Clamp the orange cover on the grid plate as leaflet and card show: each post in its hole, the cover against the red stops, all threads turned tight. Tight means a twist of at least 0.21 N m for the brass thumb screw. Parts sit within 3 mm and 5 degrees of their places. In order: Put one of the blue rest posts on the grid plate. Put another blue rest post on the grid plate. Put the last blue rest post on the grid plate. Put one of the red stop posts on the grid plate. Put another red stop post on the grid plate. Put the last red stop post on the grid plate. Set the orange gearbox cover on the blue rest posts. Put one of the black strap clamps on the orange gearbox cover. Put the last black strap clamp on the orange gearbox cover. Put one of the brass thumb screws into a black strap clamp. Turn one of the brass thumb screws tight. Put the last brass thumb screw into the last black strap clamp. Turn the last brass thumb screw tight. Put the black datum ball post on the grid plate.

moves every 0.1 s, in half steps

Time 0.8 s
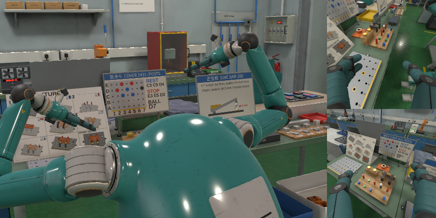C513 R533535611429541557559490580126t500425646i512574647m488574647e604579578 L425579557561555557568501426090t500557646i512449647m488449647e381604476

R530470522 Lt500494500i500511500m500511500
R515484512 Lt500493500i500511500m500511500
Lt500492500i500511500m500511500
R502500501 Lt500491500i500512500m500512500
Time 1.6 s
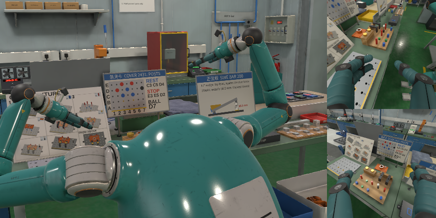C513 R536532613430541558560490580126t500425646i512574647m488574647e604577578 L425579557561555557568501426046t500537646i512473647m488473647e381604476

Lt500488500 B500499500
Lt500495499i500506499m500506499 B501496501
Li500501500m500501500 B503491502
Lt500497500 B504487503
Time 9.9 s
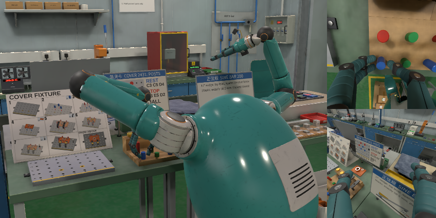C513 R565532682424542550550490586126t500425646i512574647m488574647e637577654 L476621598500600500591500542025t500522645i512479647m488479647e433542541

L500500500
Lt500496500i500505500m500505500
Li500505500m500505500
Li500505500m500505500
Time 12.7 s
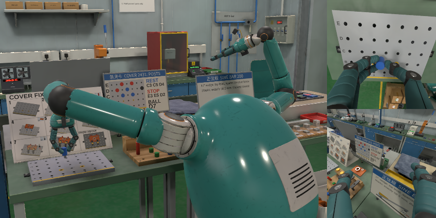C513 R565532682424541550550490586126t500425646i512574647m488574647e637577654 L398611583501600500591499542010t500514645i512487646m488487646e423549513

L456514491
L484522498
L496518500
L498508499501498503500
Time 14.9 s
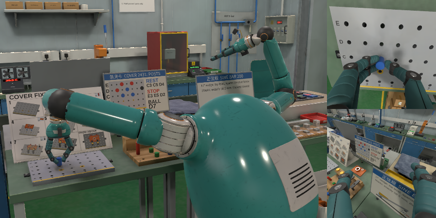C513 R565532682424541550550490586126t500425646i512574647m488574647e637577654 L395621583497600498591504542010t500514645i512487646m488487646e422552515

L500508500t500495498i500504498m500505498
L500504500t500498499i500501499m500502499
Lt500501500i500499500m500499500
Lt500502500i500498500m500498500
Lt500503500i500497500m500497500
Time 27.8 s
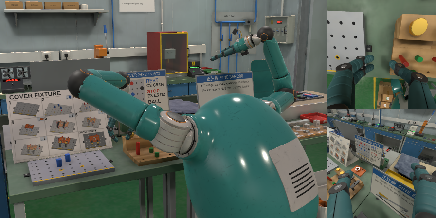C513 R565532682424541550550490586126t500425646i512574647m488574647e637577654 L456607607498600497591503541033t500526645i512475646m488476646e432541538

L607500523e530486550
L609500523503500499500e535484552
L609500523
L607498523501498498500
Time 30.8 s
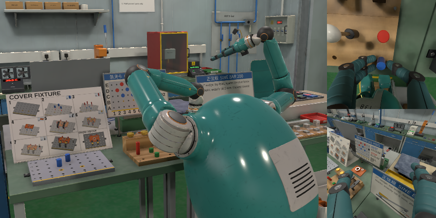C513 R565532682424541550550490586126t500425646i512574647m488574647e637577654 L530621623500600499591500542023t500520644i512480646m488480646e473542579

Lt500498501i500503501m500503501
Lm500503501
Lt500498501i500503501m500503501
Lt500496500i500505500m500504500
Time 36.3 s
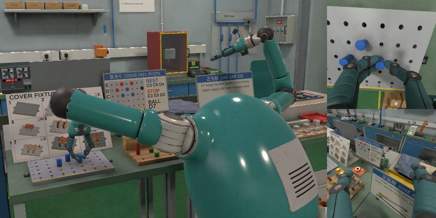C513 R565532682424541550550490586126t500425646i512574647m488574647e637577654 L413621591497600499591503542011t500514645i512487646m488486646e423552518

L500508500t500495498i500503499m500504499
Lt500498500i500501500m500501500
Lt500501500i500499500m500499500
L500500500t500502500i500498500m500498500
Lt500503500i500497500m500497500
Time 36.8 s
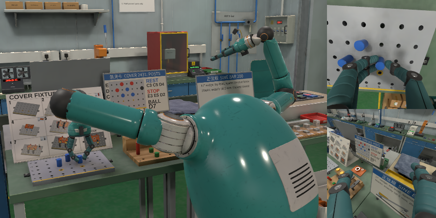C513 R565532682424541550550490586126t500425646i512574647m488574647e637577654 L413622591497600499591503542014t500516645i512485646m488484646e423552518

Lt500504500i500495500m500496500
Lt500508500i500491500m500492500
Lt500508500i500492500
hold
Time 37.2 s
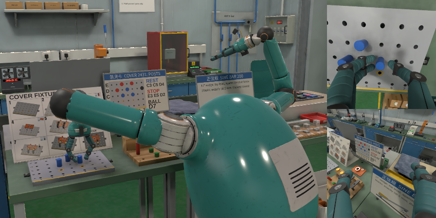C513 R565532682424541550550490586126t500425646i512574647m488574647e637577654 L413622591497600499591503542030t500524645i512477646m488477646e423552518

Lm500497500
Li500498500
hold
L500496500
L500484500
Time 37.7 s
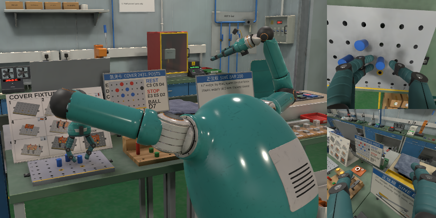C513 R565532682424541550550490586126t500425646i512574647m488574647e637577654 L413621591497600499591503542034t500526645i512475646m488475647e423552518

L502466501
L507444503
L519432507t500498500i500502500m500502500e510468506
L547442516e512468513
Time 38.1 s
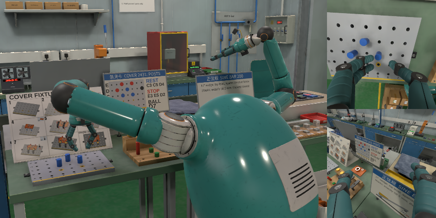C513 R565532682424541550550489586126t500425646i512574647m488574647e637577654 L416609592497600499591503542032t500525645i512476646m488476646e424548518

L575464527501500498500e512474524
L594484535t500497500i500502500m500503500
L600496535499500497500t500501500i500499500m500500501
L602500536t500501500i500500501m500500501
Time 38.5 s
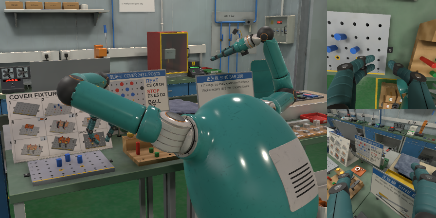C513 R565532682424542550550490586126t500425646i512574647m488574647e637577654 L437606599498600499591502542029t500523645i512477646m488477647e427544525

L599500537501500498500m500499500
L599500537
L600500535501500496500i500501500e526484555
L596500533
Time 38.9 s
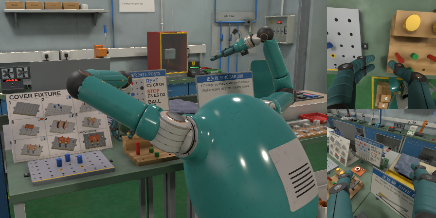C513 R565532682424542550550490586126t500425646i512574647m488574647e637577654 L459606607500600500591500542030t500524645i512477647m488477647e431541537

L585500531
L557508520
L528512511
L511510504
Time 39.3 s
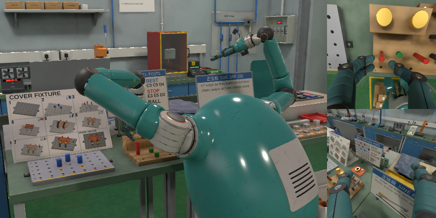C513 R565532682424542550550490586126t500425646i512574647m488574647e637577654 L469608611500600500591500542030t500524645i512477647m488477647e436540545

L504506501501500498500
hold
hold
hold
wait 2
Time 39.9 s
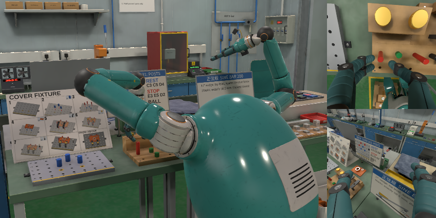C513 R565532682424541550550490586126t500425646i512574647m488574647e637577654 L470608611501600500591499542030t500524645i512477647m488477647e435541545

L500508500i500502499m500501499
L498516499t500496499i500505499m500504499
L497528501t500500501i500501500m500501500
L497534501t500496499i500504499m500504499
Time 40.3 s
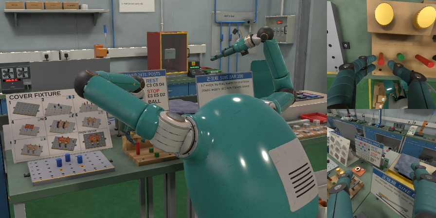C513 R565532682424541550550490586126t500425646i512574647m488574647e637577654 L469613611501600500591499542026t500523645i512480646m488479646e435542546

L500530500t500499501i500500501m500501501
L500520500t500497500i500503500m500502500
L500510500t500500501i500499501m500500501
Li500499500
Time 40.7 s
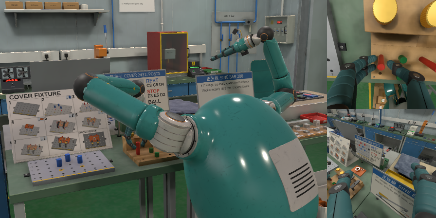C513 R565532682424541550550490586126t500425646i512574647m488574647e637577654 L469616611501600500591499542023t500521646i512481647m488480647e434545547

hold
Lt500496500i500505500m500504500
Lt500495500m500506500
Lt500495500i500505500
Lt500495500i500506500m500506500
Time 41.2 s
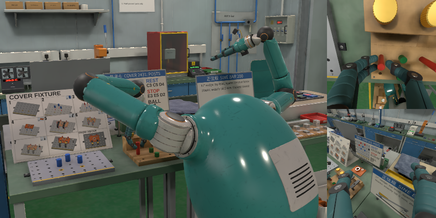C513 R565532682424541550550490586126t500425646i512574647m488574647e637577654 L469616611501600500591499542015t500517646i512485647m488485647e434545546

Lt500499500i500501500m500501500
Lt500495499i500504499m500504499
Lt500497500i500502500m500502500
Lt500495499i500504499m500504499
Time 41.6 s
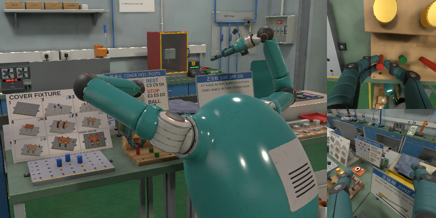C513 R565532682424541550550490586126t500425646i512574647m488574647e637577654 L469616611501600500591499542008t500513646i512488647m488488647e434545546

Lt500492496i500507497m500507497
Lt500490495i500508496m500508496
L500498500t500493496i500506497m500506497
L502484501t500491497i500507498m500507498
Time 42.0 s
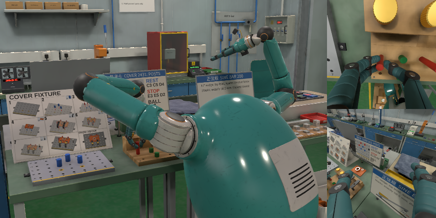C513 R565532682424541550550490586126t500425646i512574647m488574647e637577654 L469616611501600500591499542005t500512645i512489646m488489646e434545546

L500468500t500490496i500508497m500508497e507478494
L490448498
L477438493
L448454486i500508497
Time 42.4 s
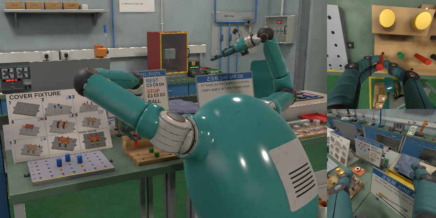C513 R565532682424541550550490586126t500425646i512574647m488574647e637577654 L467606611501600500591499542005t500512645i512490646m488489646e435540543

L418478479
L403492473
L399498471
L398500471e481510454
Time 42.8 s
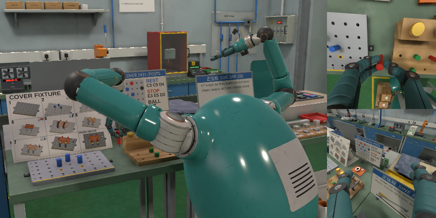C513 R565532682424541550550490586126t500425646i512574647m488574647e637577654 L447603605501600500591499542005t500512645i512490646m488489646e429542533

L397500473e484510457
L397498473e487510463
L397500473t500491497i500507498m500507498e489512468
L397502473e491514475
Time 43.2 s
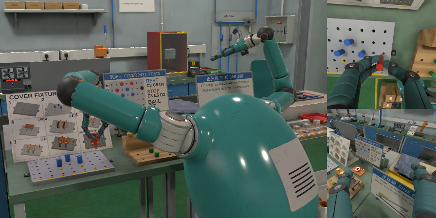C513 R565532682424541550550490586126t500425646i512574647m488574647e637577654 L425603599501600500591499542005t500512645i512490646m488489646e426544525

L397500473e492514482
L397498473t500493496i500506497e494512487
L398500471t500495497i500505498m500505498e496512494
L398500471t500496498i500504498m500504498
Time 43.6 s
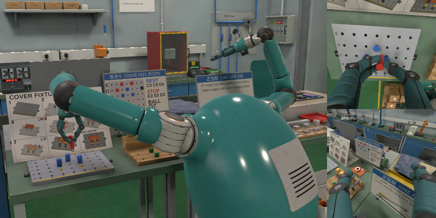C513 R565532682424541550550490586126t500425646i512574647m488574647e637577654 L402603593501600500591499542006t500512645i512490646m488489647e425548522

L401502474
L414512479t500492497i500505498m500506498
L434520483t500491497i500506498
L461526489t500490496i500507497m500507497
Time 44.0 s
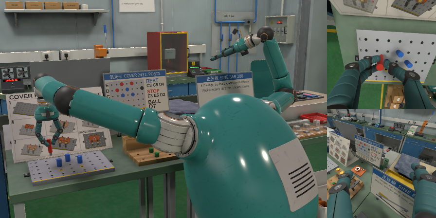C513 R565532682424542550550490586126t500425646i512574647m488574647e637577654 L383605588501600500591499542005t500512645i512490646m488489646e424552526

L484528496t500491496
L496520500t500493497i500506498
L500510500m500506498
hold
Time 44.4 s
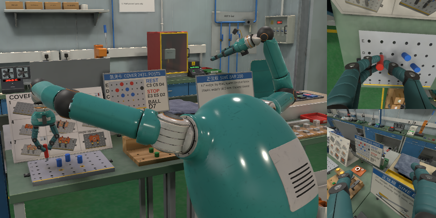C513 R565532682424541550550490586126t500425646i512574647m488574647e637577654 L381610587501600500591499542005t500512645i512490646m488489646e424554526

hold
Lt500494498
Li500505498m500505498
hold
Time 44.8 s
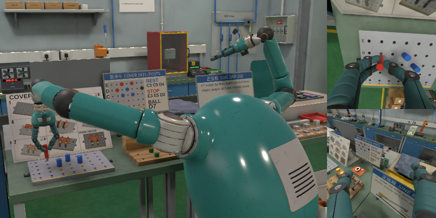C513 R565532682424541550550490586126t500425646i512574647m488574647e637577654 L381610587501600500591500542006t500512645i512490646m488489646e423554526

hold
L502508501498502506500t500495498i500504499
L506518502496502509500m500504499
L506520502496500509500
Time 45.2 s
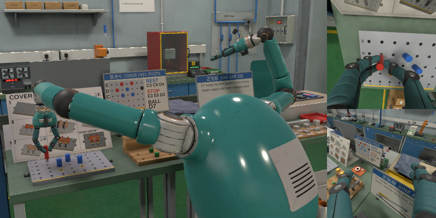C513 R565532682424541550550490586126t500425646i512574647m488574647e637577654 L382612587497600498591503541006t500512645i512489647m488489646e423554525

L502516501t500496498
L500514500i500503498m500504498
L498512499t500497499i500503499m500503499
L500508500
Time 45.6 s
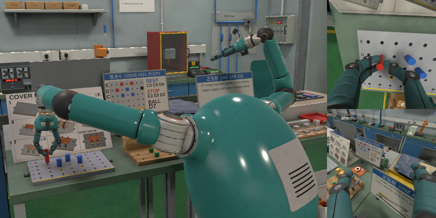C513 R565532682424541550550490586126t500425646i512574647m488574647e637577654 L382615587495600498591506542006t500513645i512489646m488489646e423555525

L500502500499500502500t500494498i500504499m500504499
L500500500m500505498
Lm500504498
Lt500496498i500503498
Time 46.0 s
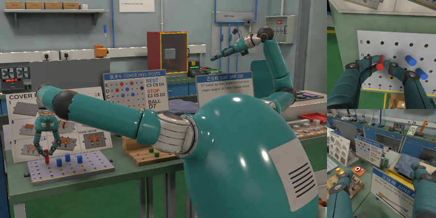C513 R565532682424541550550490586126t500425646i512574647m488574647e637577654 L382615588494600497591507542006t500512645i512489647m488489647e423555525

L500504500t500497499i500503499m500503499
L500508500
L500510500t500495498i500504499m500504499
L500508500i500503499m500503499
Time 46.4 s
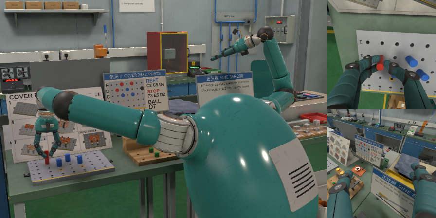C513 R565532682424541550550490586126t500425646i512574647m488574647e637577654 L382617588494600497591507542006t500513645i512489647m488489647e423556525

Lt500498499i500501499m500501499
L500502500t500501500i500499500m500499500
Lt500503500i500498500m500498500
Lt500504500i500496500m500497500
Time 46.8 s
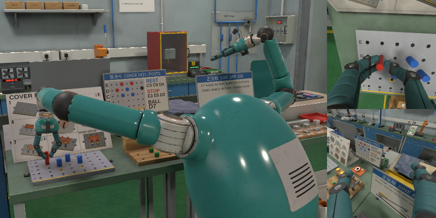C513 R565532682424541550550490586126t500425646i512574647m488574647e637577654 L382617588494600497591507542010t500515645i512488647m488488647e423556525

Lt500505500i500495500m500495500
Lt500509500i500490500m500490500
hold
hold
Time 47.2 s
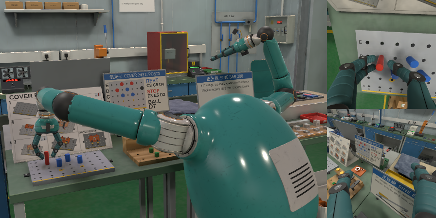C513 R565532682424541550550490586126t500425646i512574647m488574647e637577654 L382617588494600497591507541027t500523645i512479647m488479647e423556525

hold
hold
hold
L500496500
L500482500
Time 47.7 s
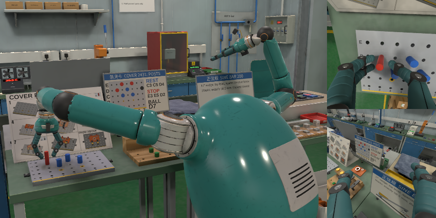C513 R565532682424541550550490586126t500425646i512574647m488574647e637577654 L382617587494600497591507541030t500524645i512477647m488477647e423556525

L502466501
L507452503
L519446507
L548462514e507472494
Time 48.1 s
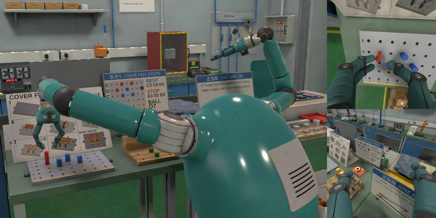C513 R565532682424541550550490586126t500425646i512574647m488574647e637577654 L385606589494600497591507542030t500524645i512477647m488477647e424552525

L577484524499500497500e507474492
L593496530
L603500534501500498500
L605500533501500498500
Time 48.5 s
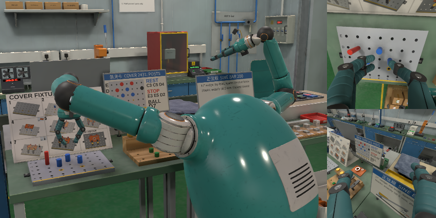C513 R565532682424542550550490586126t500425646i512574647m488574647e637577654 L406605595495600497591506542030t500524645i512477647m488477647e425547524

L604500532501500496500
L603500534
L603500534e512484528
L605500534501500496500e514486536
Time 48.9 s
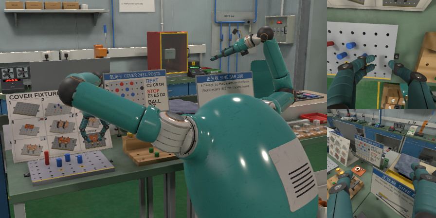C513 R565532682424541550550490586126t500425646i512574647m488574647e637577654 L428605602496600498591505542030t500524645i512477647m488477647e427545528

L605500534e516486536
L604502532
L604500532501500498500
L603500534
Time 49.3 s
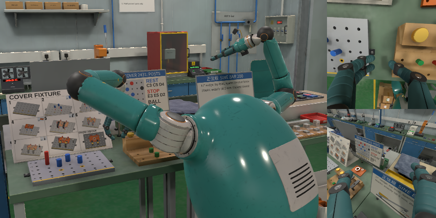C513 R565532682424541550550490586126t500425646i512574647m488574647e637577654 L451606610497600499591503542030t500524645i512477647m488477647e431542538

L603500534501500496500
L603500534e536486557
L604500532e542482557
L603500534501500498500
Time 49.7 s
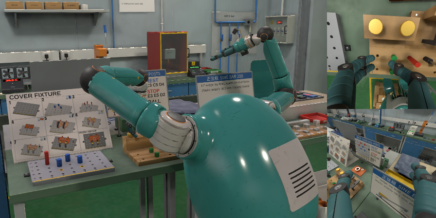C513 R565532682424542550550489586126t500425646i512574647m488574647e637577654 L474606617498600499591502542030t500524645i512477647m488477647e439539550

L603500534
L597500532501500498500
L586502527501500496500
L557508518
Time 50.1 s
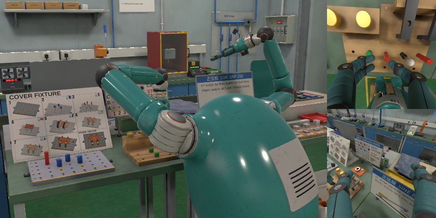C513 R565532682424542550550490586126t500425646i512574647m488574647e637577654 L494606623500600500591500542030t500524645i512477647m488477647e450539563

L529514509
L509512504
L504508501
hold
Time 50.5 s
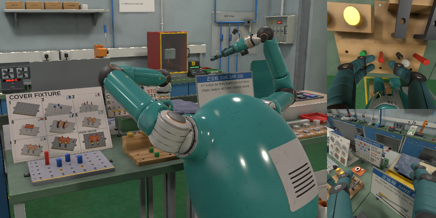C513 R565532682424542550550490586126t500425646i512574647m488574647e637577654 L497608624501600500591500542030t500524645i512477647m488477647e452540565

hold
hold
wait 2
L500516500t500499500i500502500m500501500
L501532498t500495499i500504499m500504499
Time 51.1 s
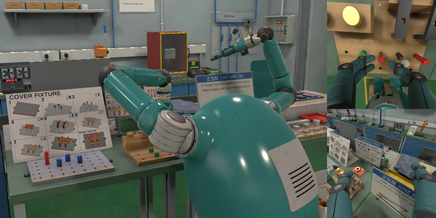C513 R565532682424541550550490586126t500425646i512574647m488574647e637577654 L497609624501600500591500542030t500524645i512478647m488477647e451541565

L501538498t500498500i500502500m500502500e502510507
L500534500t500494499i500504499m500505499
L500520500t500499500i500501500m500501500
Lt500495499i500505499m500504499
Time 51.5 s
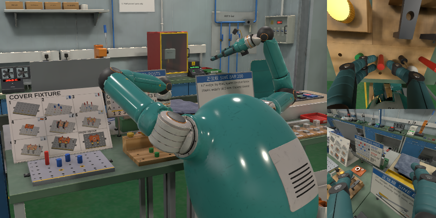C513 R565532682424542550550490586126t500425646i512574647m488574647e637577654 L497616624501600500591500542021t500519645i512481646m488481646e451543566

Lt500502501i500499501m500499501
L500500500t500498501i500502501m500503501
Lt500497501i500504501m500503501
Lt500495500i500505500m500505500
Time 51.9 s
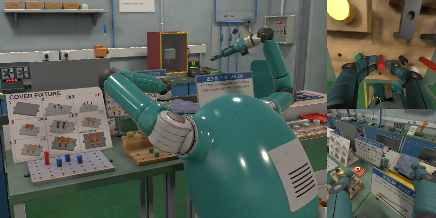C513 R565532682424541550550490586126t500425646i512574647m488574647e637577654 L497616624501600500591500542016t500517646i512484647m488484647e451543566

Lt500495500i500506500m500506500
Lt500498499i500502499m500503499
Lt500494498i500505498m500505498
Lt500490496i500508497m500508497
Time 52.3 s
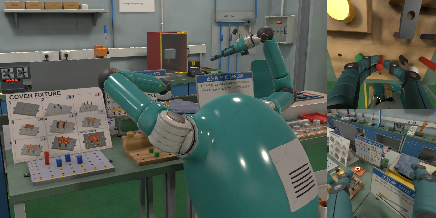C513 R565532682424541550550490586126t500425646i512574647m488574647e637577654 L497616624501600500591500542007t500513645i512489646m488488646e451543566

Lt500492497i500506498m500506498
L500498500m500506498
L500484500
L498468499
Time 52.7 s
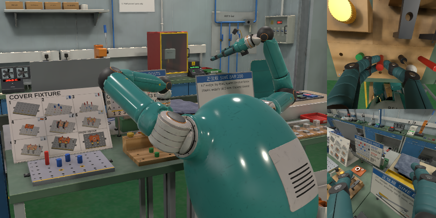C513 R565532682424541550550490586126t500425646i512574647m488574647e637577654 L497614624501600500591500542006t500512645i512490646m488488646e451542566

L490454498t500493497i500505498m500506498
L476450495
L448464490t500492497m500507498
L419486483i500506498
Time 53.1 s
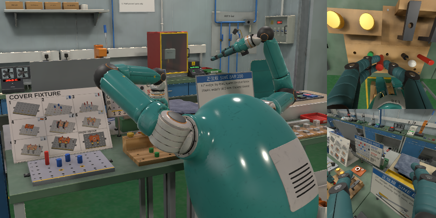C513 R565532682424541550550490586126t500425646i512574647m488574647e637577654 L488605622501600500591499542005t500512645i512490646m488488646e448539561

L404498477
L399500478t500492497m500508497e455506446
L397500477i500506498e460506448
L399500478t500491497e464508449
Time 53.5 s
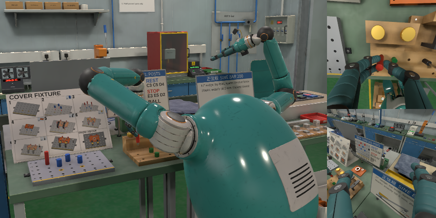C513 R565532682424541550550490586126t500425646i512574647m488574647e637577654 L466605617501600500591499542005t500512645i512490646m488489646e438541550

L398500480
L397500479
L397500477
L397500477t500494497i500505498m500506498
